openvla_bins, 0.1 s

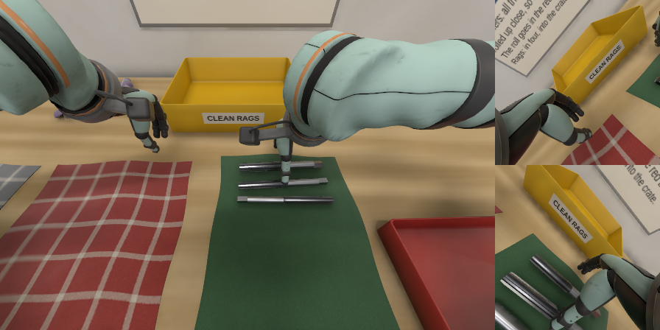R 67 -9 350, 0 71 70, 1 -70 71, 81, tips 13 -11 103, 18 89 104, 4 90 105. L -160 -46 320, 0 63 78, 1 78 -63, 23, tips 12 -21 105, 18 -57 106, 3 -57 105. Base. Head 0 28. Camera 297, 0 -63 -77

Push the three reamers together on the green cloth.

128 129 127 128 128 128 255 128 128 128 128 128 128 128 128 128 128 128 128 128 128 128 74 128 128 128 128 128 128 128 128 128 128 128 128 128 128
